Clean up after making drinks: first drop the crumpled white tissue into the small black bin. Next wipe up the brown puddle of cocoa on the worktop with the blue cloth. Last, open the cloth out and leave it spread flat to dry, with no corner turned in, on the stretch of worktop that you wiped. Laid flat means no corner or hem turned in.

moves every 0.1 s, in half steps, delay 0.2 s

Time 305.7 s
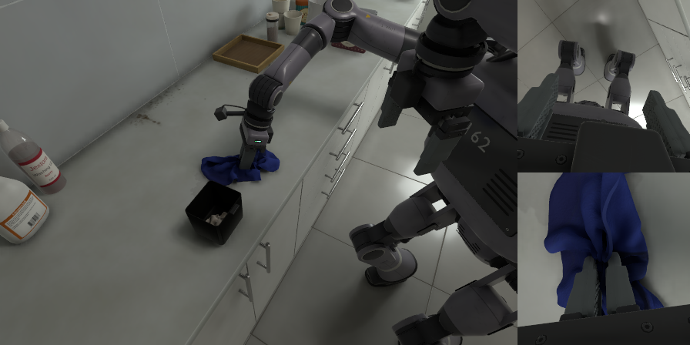C548 R481644390471595487481508598012e544578449 L549579335499600500477500597094e586538276

R528530572
R520528555510502490500
R514528536
hold
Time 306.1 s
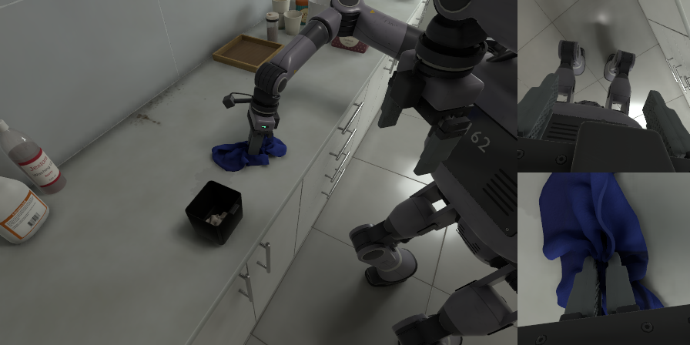C548 R487644403474596490482505598012e550579459 L549579335499600500477500597094e586538276

hold
hold
hold
R502522510505500495535
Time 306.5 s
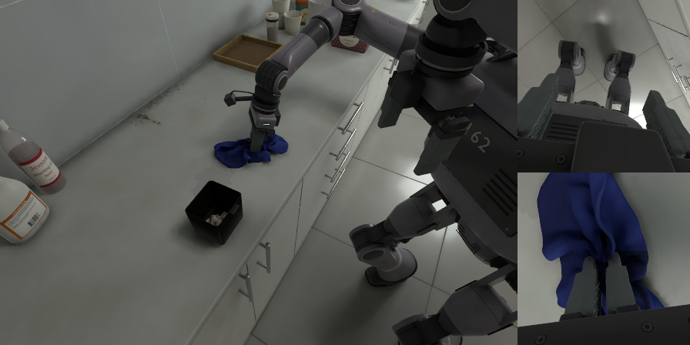C548 R487644405476597491482504598012e551579460 L549579335499600500477500597094e586538276

R500516508
R500508508507498492500
R502496508509494492500
R501476506510486492500
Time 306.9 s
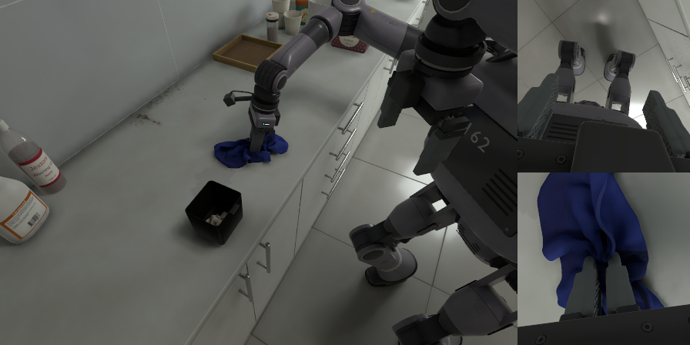C548 R487644405477597492482504598014e551579460 L549579335499600500477500597094e586538276

R501454504510480490508
R500444500510474488500
R501444496510466488508
R500450490508454490500
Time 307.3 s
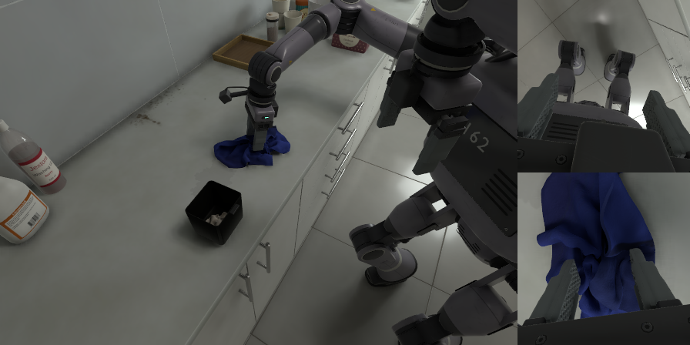C548 R488638406485599496471499596055e550577458 L549579335500600500477500597094e586538276

R501454484506444491509
R500456480506440491500
R500458480505436493508e487480470
R502460479505434493500
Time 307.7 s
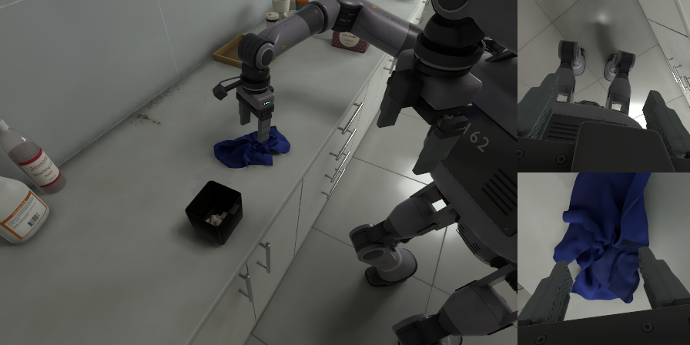C548 R489627404493600498438497579072e548573453 L549579335499600499477500597094e586538276

R502460479504436491505
R500460480504438491500
R500464482505442493500
R499472486503456495500
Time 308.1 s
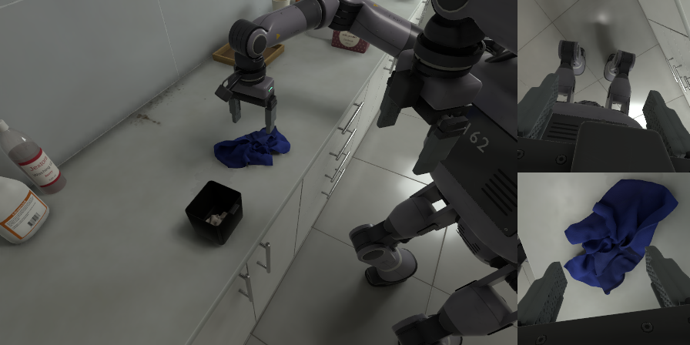C548 R489618399499600500409499541085e545570446 L549579335500600500477500597094e586538276

R498482492501472496500
R499492496502486498500
hold
R500500500500500500500
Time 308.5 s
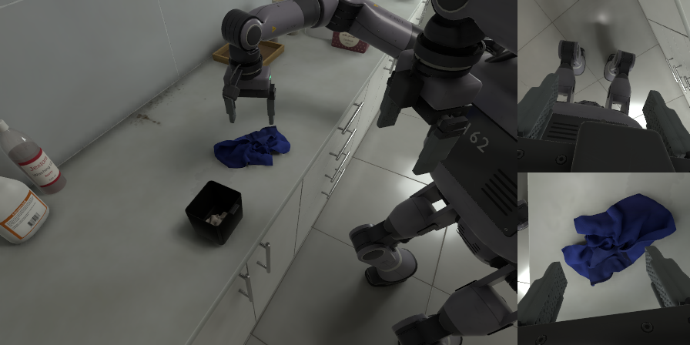C548 R489612397503600502401502513085e543568441 L549579335499600500477500597094e586538276

hold
R502502502500502500500
R513512501500510500500
R524522505498524502480
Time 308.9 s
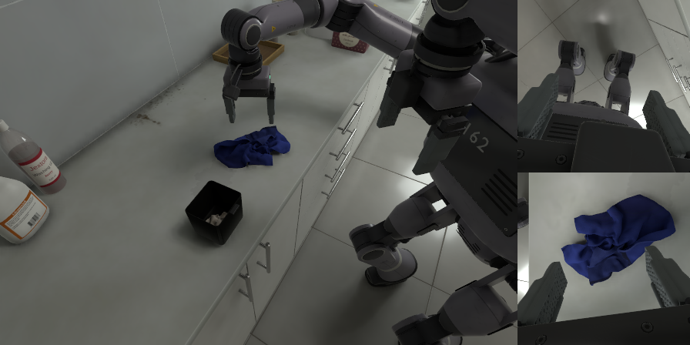C548 R489612397503600502401502513085e543568441 L549579335500600500477500597094e586538276

R541538512497542505500
R558552514497558505460
R569562516498568502460e533514560
R571564516498570500480e534514556
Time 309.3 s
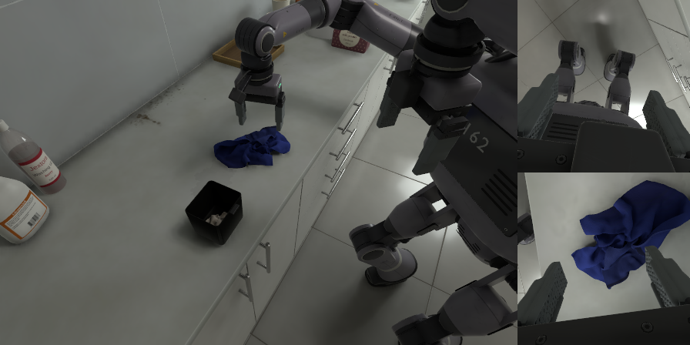C548 R496619398501600501406500535073e545569447 L549579335500600500477500597094e586538276

R560564514498558500500
R545562511500544500500
R526560507502526500500
R511554502500512498500
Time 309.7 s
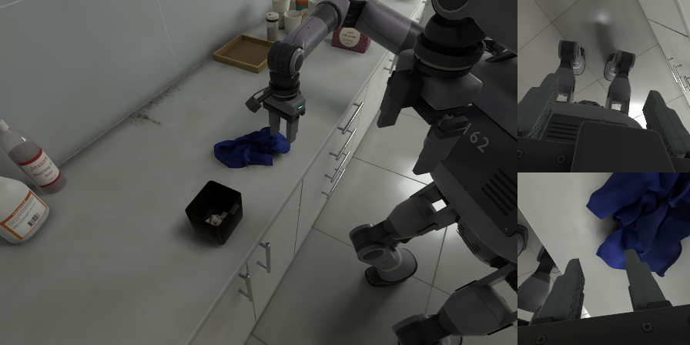C548 R509632401500600499432500573045e552573459 L549579335500600500477500597094e586538276

R504540501
R502526500500500500500
R500512500
hold
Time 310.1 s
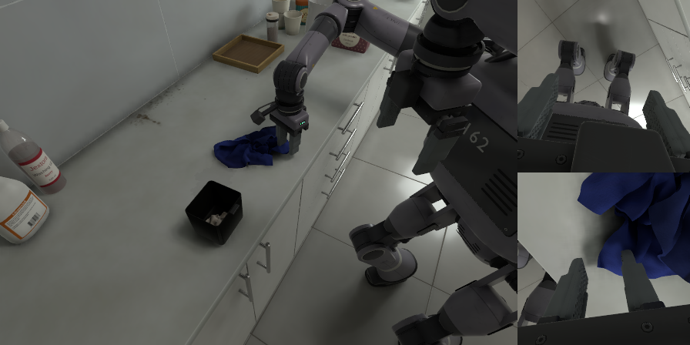C548 R511643402500600500438501579038e552577461 L549579335500600500477500597094e586538276

hold
hold
R500502500
R500506500
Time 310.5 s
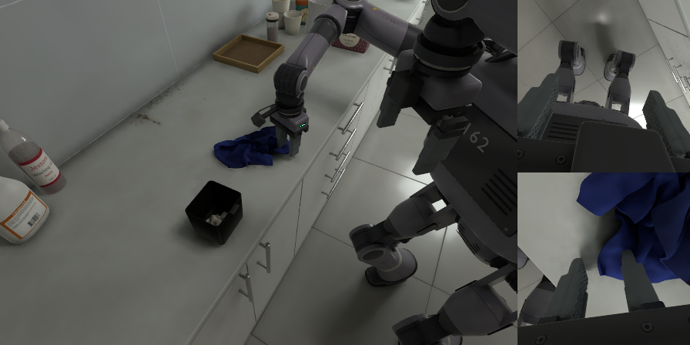C548 R511644402500600500438500579038e552578461 L549579335500600500477500597094e586538276

R500510500
R500512500
R500512500
R500512500
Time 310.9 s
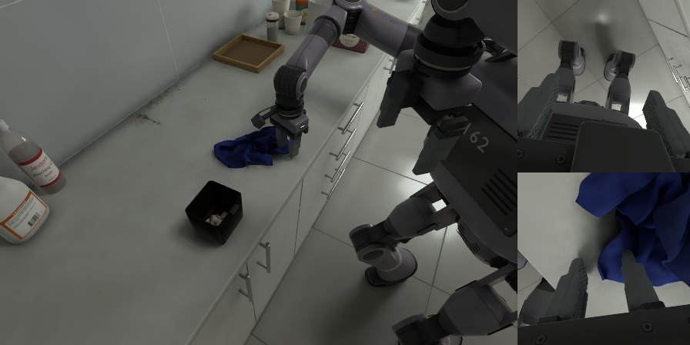C548 R511645402500600500438500579038e552578460 L549579335500600500477500597094e586538276

R500512500
R500500500
hold
hold
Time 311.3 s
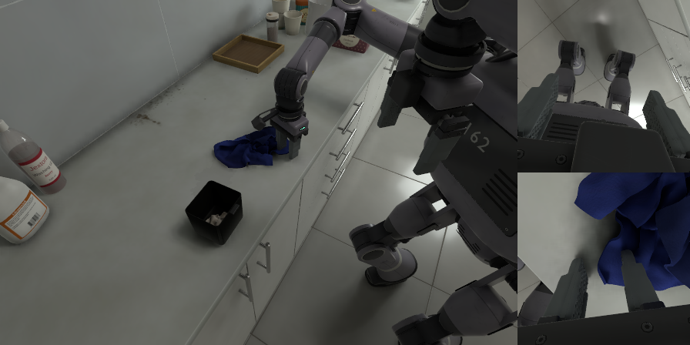C548 R511646402499600500438500579038e552579460 L549579335499600500477500597094e586538276

hold
hold
hold
R500500500500500500462
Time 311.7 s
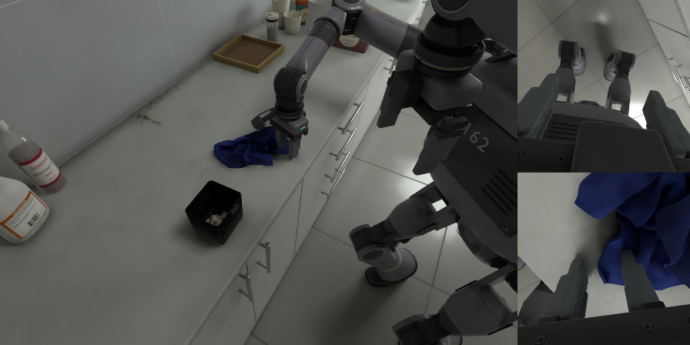C548 R511646402500600500438500579038e552579460 L549579335500600500477500597094e586538276

R500502500
hold
hold
hold
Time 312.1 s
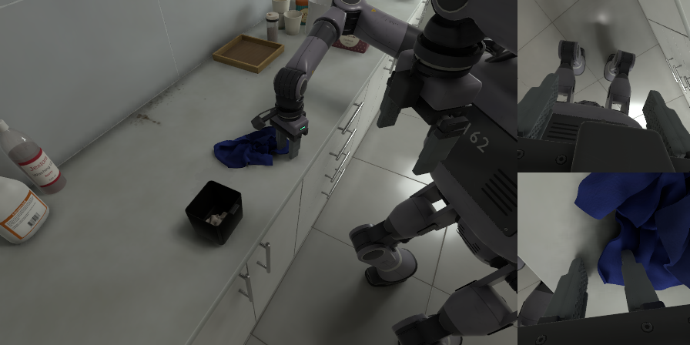C548 R511646402500600500438500579038e552579460 L549579335499600500477500597094e586538276

hold
hold
hold
hold
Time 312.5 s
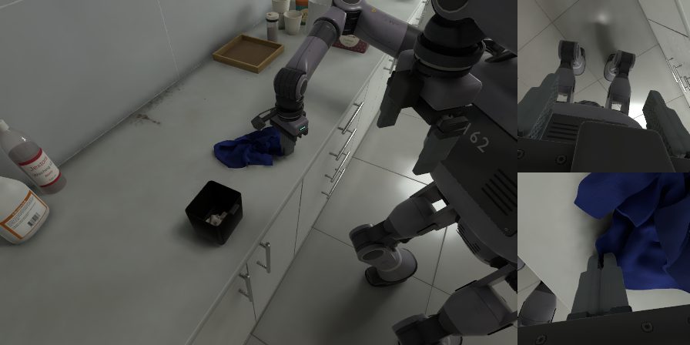C548 R511646402500600500438500579004e552579460 L549579335499600500477500597094e586538276

hold
hold
hold
hold
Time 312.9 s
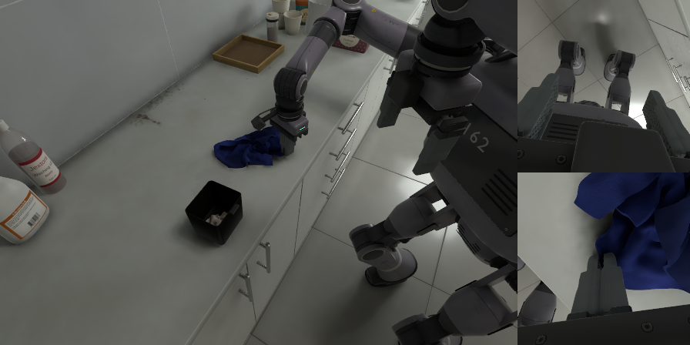C548 R511646402500600500438500579004e552579460 L549579335499600500477500597094e586538276

hold
R500492498500496500500 L497506503501504504500
R497480497500492500500 L493512508502506510500
R495460495498486500500 L488520513504512518500
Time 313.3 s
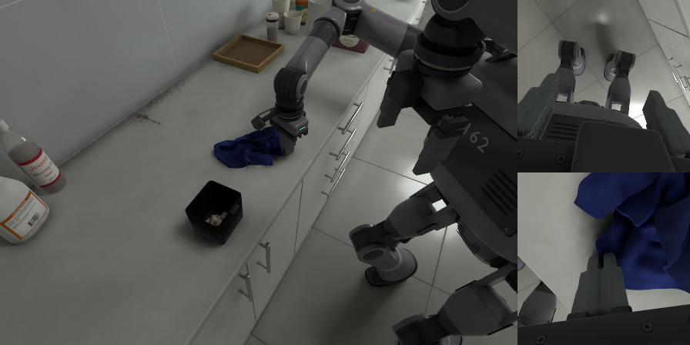C548 R511646402500600500438500578004e552579460 L549579335499600500477500597094e586538276

R492442493498480502500 L483526518505516525500
R492426491500474502500 L480536523507520531500
R489416488500470502500 L477540527506524538496
R489412486500468500500 L475540528506526540500
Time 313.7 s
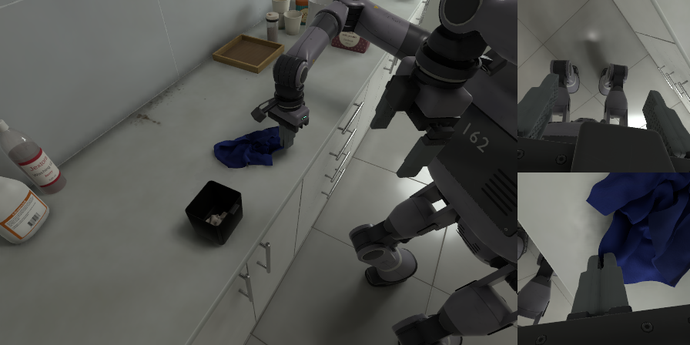C548 R510636401499600499429500570004e552577460 L546584339484599503487495599094e587539274

R489410486500468500500e498464480 L477538527508524537489
R486408483500470502500e497460474 L479536525507524535500e505500487
R483404479500470502500e493460467 L481532525507524535485
R479400476500468502500e491460459 L483526524507524535500
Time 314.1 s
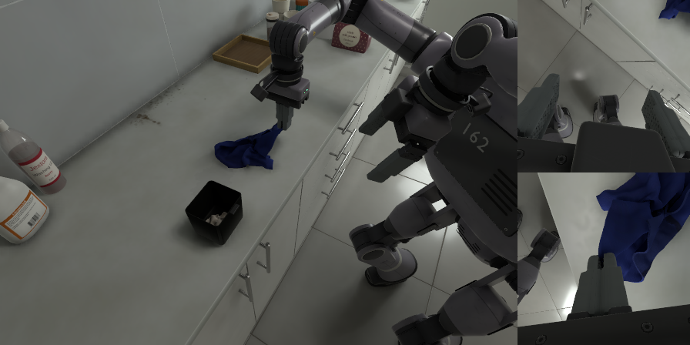C548 R508617398498600499415499552004e552570457 L540593344459590513508489599083e587540270

R476400472500468502500 L484524522507522533493
R477398470500468502500 L486522519505520532500
R477396470500468502500 L488520519505520532493
R475396470500468502500e503442428 L488520519507522531500
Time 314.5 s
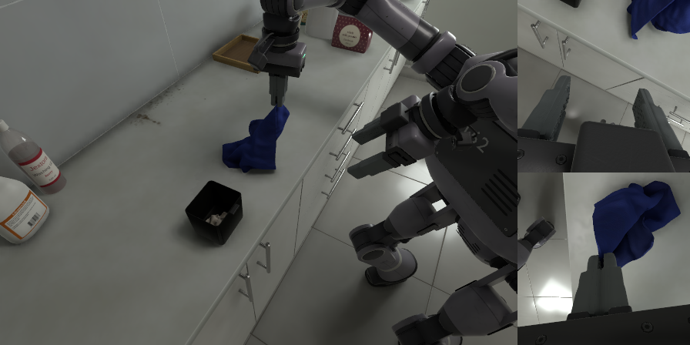C548 R504595392497600499405498531004e550561448 L537599349441576526528490595070e588540268

R475398470502468502500e513432417 L488522519507522531500
R477404470503470503500e514442411 L488520519506520529500
R478416474500474502500e511460408 L490518519506520527500
R481444479500478502500e507478425 L489516517505516523500
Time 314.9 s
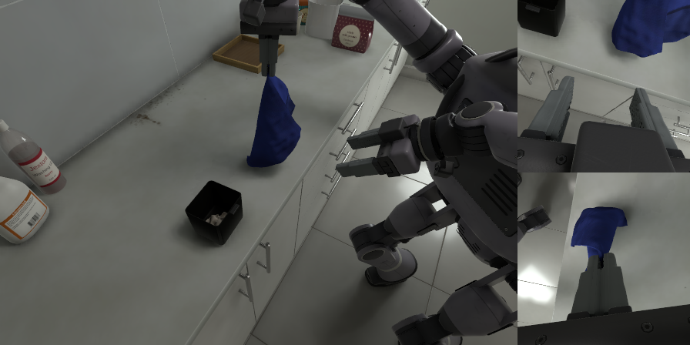C548 R499573386497600499400497507004e550550432 L534604354430560539545495589063e586542268

R486472484500484502500e504492452 L493512514504510518497
R492500493500490502500 L494510511502506510497
R496518499 L495508507501504504497
R498524500500498500500
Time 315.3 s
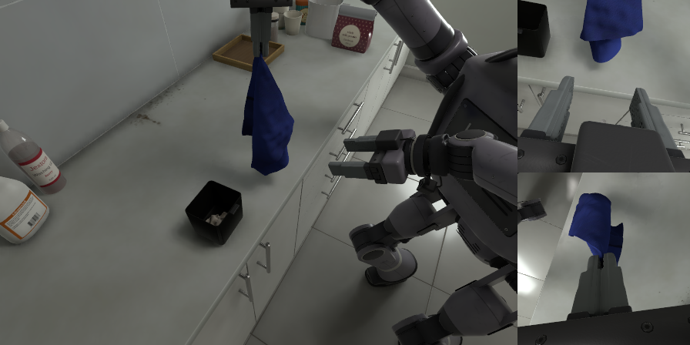C548 R496562382495600498400495493004e551544416 L532607357426548548554499584063e580549266

R500518500 L498502500
hold
R500502500 L500500500
hold
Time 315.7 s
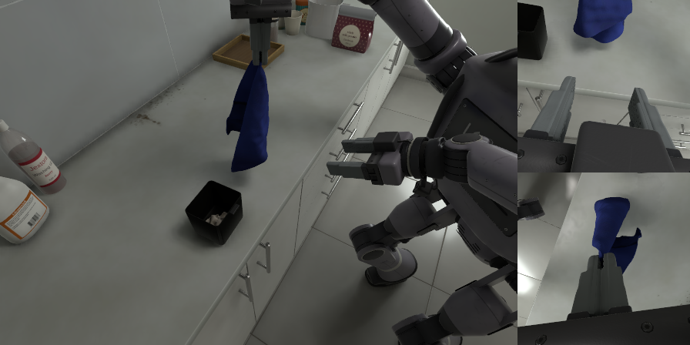C548 R496566381495600499400495492004e551545419 L532608358427547549555500583060e578551266

hold
hold
hold
hold
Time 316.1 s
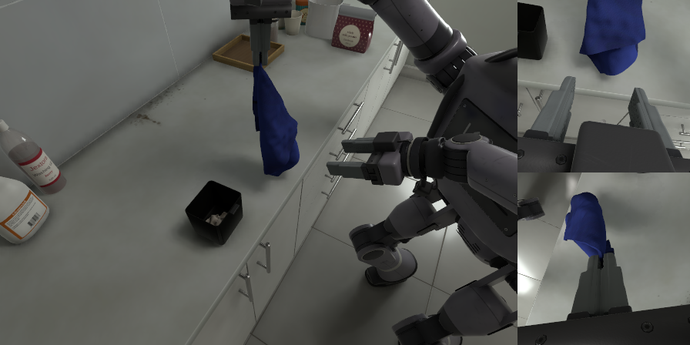C548 R496567381495600498400495492004e550545419 L532608358427547549555500583060e578551266

hold
hold
hold
hold
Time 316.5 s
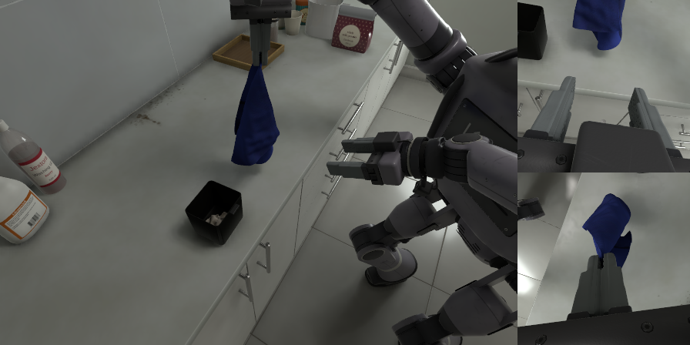C548 R496567382495600498400495492004e550545419 L532608358427547549555500583060e578551267

hold
hold
hold
hold
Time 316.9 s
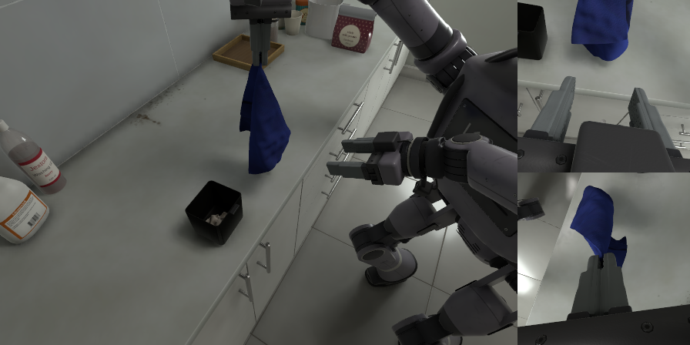C548 R496567382495600498400495492004e550545419 L532608358427547549555500583060e578551267

hold
hold
hold
hold
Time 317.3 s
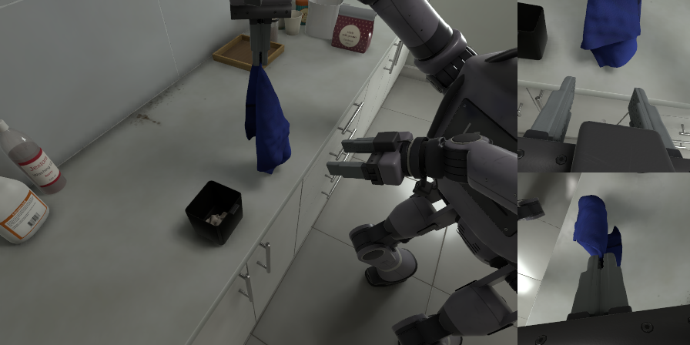C548 R496567382495600498400495492004e550545419 L532608358427547549555500583060e578551267

hold
hold
hold
hold
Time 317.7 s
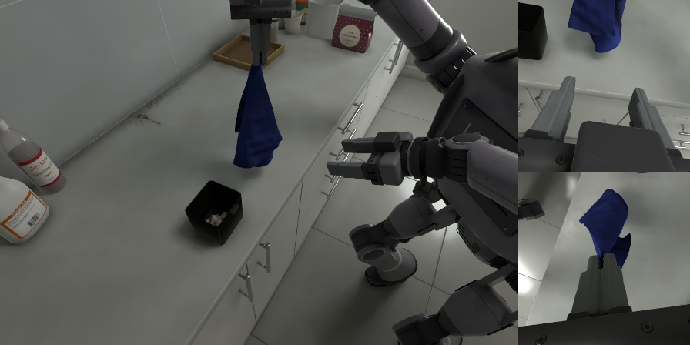C548 R496567382495600498400495492004e550545419 L532608358427547549555500583060e578551267

hold
hold
hold
hold
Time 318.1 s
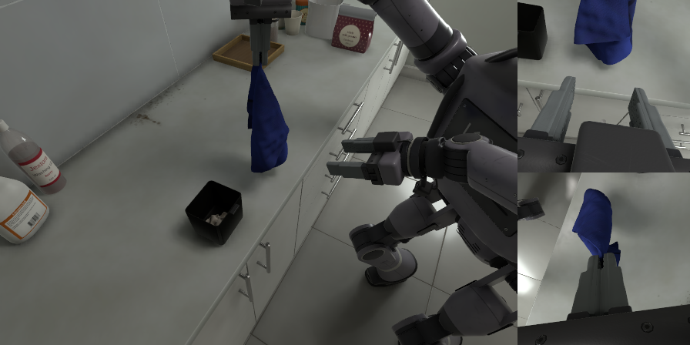C548 R496567382495600498400495492004e550545419 L532608358427547549555500583060e578551267

hold
hold
hold
hold
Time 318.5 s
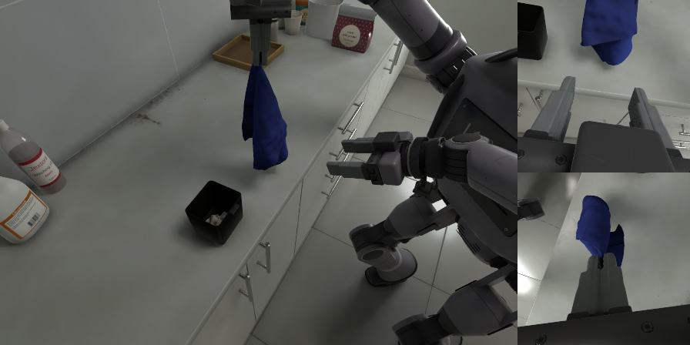C548 R496567382495600499400495492004e550545419 L532608358427547549555500583060e578551267

hold
hold
hold
hold
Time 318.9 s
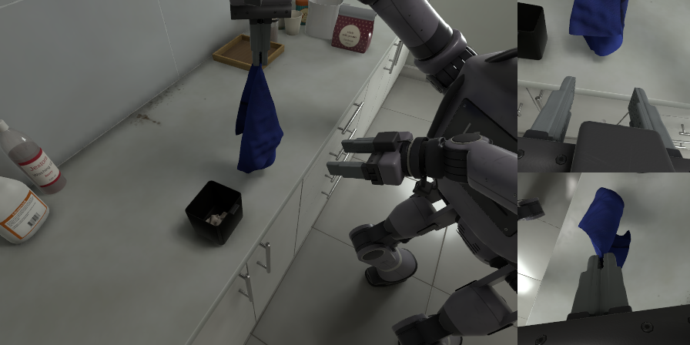C548 R496567382495600498400495492004e550545419 L532608358427547549555500583060e578551267

hold
hold
hold
hold
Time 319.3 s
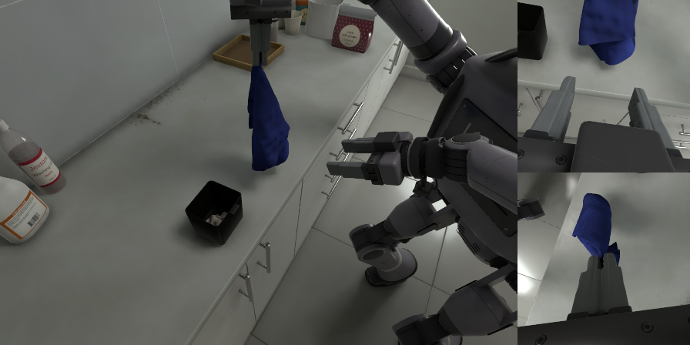C548 R496567382495600498400495492004e550545419 L532608358427547549555500583060e578551267

hold
hold
hold
hold
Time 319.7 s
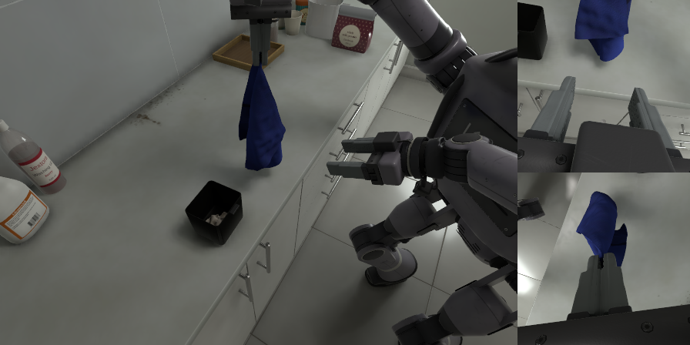C548 R496567382495600498400495492004e550545419 L532608358427547549555500583060e578551267

hold
hold
hold
hold
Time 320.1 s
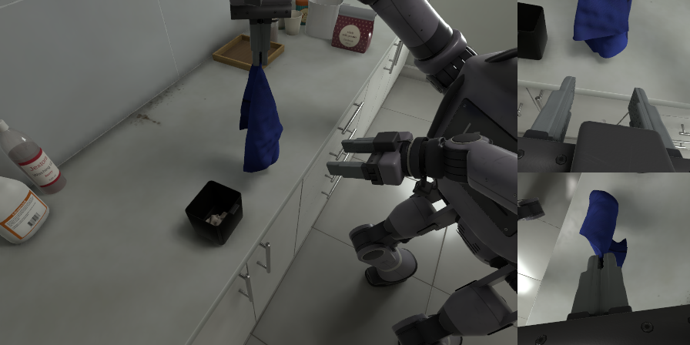C548 R496567382495600498400495492004e550545419 L532608358427547549555500583060e578551267

hold
hold
hold
hold
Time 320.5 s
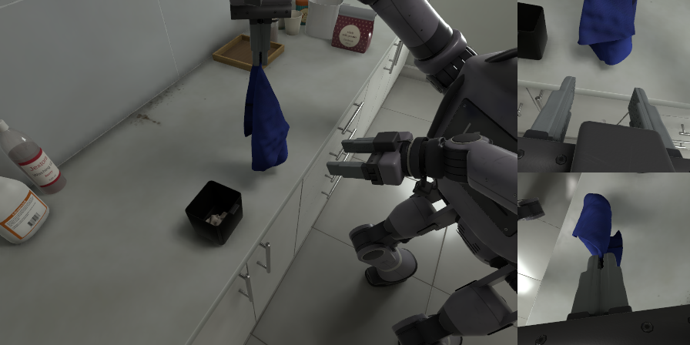C548 R496567382495600498400495492004e550545419 L532608358427547549555500583060e578551267

hold
hold
hold
hold
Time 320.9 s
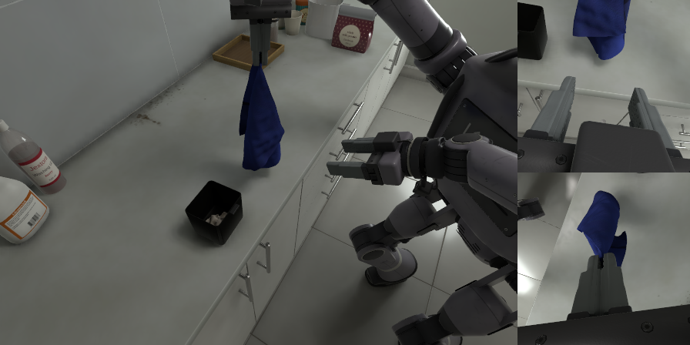C548 R496567382495600498400495492004e550545419 L532608358427547549555500583060e578551267

hold
hold
hold
hold
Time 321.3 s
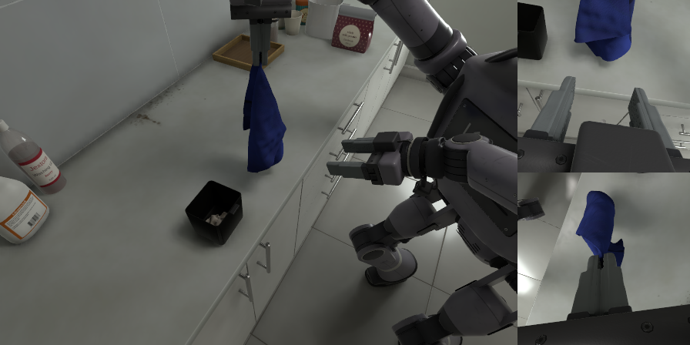C548 R496567382495600498400495492004e550545419 L532608358427547549555500583060e578551267

hold
hold
hold
hold
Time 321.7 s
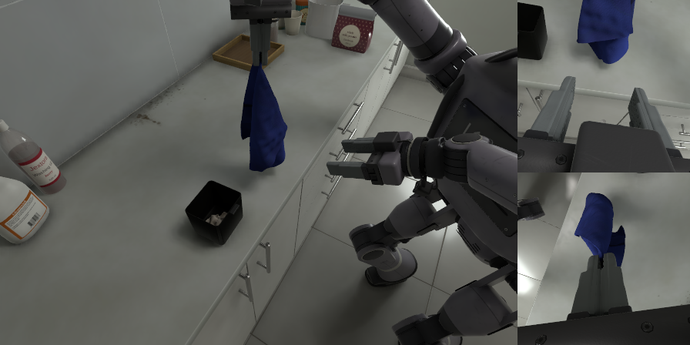C548 R496567382495600498400495492004e550545419 L532608358427547549555500583060e578551267

hold
hold
hold
hold
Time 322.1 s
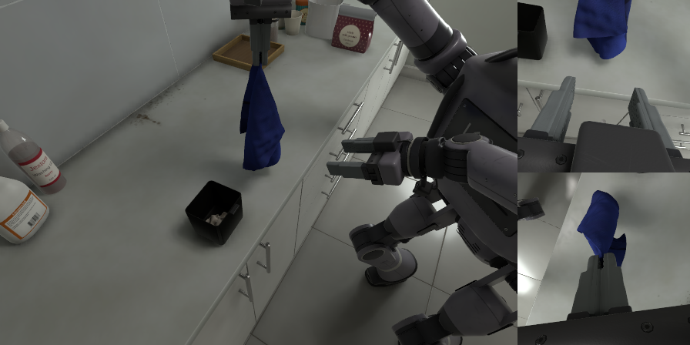C548 R496567382495600498400495492004e550545419 L532608358427547549555500583060e578551267

hold
hold
hold
hold
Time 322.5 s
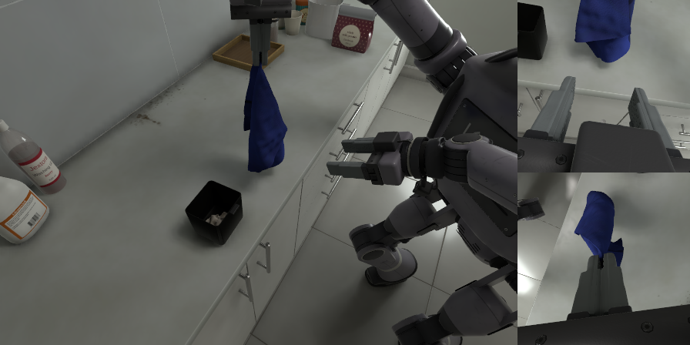C548 R496567382495600498400495492004e550545419 L532608358427547549555500583060e578551267

hold
hold
hold
hold
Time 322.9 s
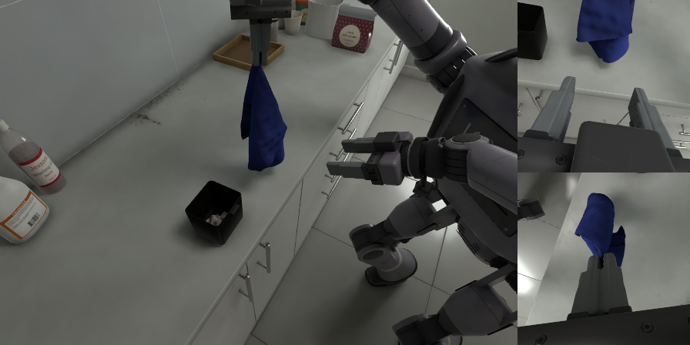C548 R496567382495600498400495492004e550545419 L532608358427547549555500583060e578551267

hold
hold
hold
hold
